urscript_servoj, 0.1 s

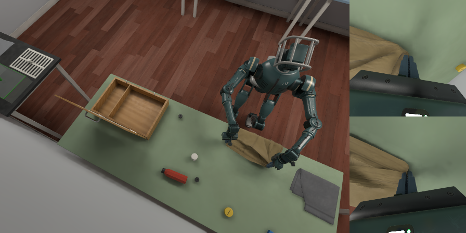R joints 93 19 -98 52 -84 79 6, 638 -153 816, 13 7 -99, 45 -89 0, 3. L joints 91 21 -87 44 92 -71 -75, 696 183 846, 32 -21 -93, 94 -9 34, 2. Torso joints 245. Base. Camera 1178 -333 2235, -36 -19 -91, -43 90 -1
servoj([1.6311, 0.3354, -1.7045, 0.9119, -1.4684, 1.3711, 0.1073]) # right
rq_move(248) # right
servoj([1.5814, 0.3704, -1.5146, 0.7655, 1.6091, -1.2390, -1.3107]) # left
rq_move(250) # left
set_torso([0.245])
set_base([0.000, 0.000, 0.0000])

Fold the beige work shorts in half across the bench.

servoj([1.6373, 0.3259, -1.7032, 0.8868, -1.4670, 1.3826, 0.0921]) # right
rq_move(251) # right
servoj([1.5870, 0.3771, -1.5141, 0.7807, 1.6061, -1.2440, -1.2999]) # left
rq_move(254) # left
